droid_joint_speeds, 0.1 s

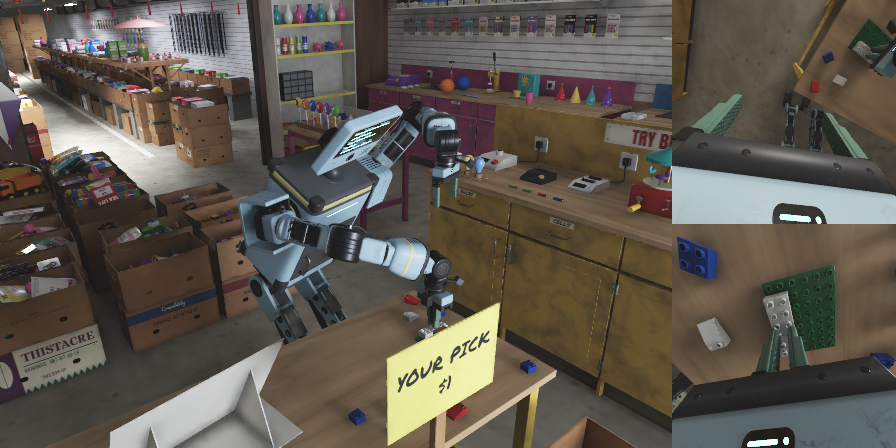R joints 125 8 -117 74 -76 67 -11, 560 -32 51, -2 0 -100, 96 -29 -2, 12. L joints 6 140 42 109 134 -82 45, 433 248 362, 1 0 -100, 0 -100 0, 110. Torso joints 365. Base. Camera 1258 -1288 984, -61 70 -38, 77 64 -4

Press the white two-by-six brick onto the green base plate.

[-0.07, -0.02, -0.03, -0.05, -0.04, -0.05, -0.01, 0.89, 0.00, 0.00, 0.00, 0.00, 0.00, 0.00, 0.00, 0.00, 0.000, 0.000, 0.000, 0.00]
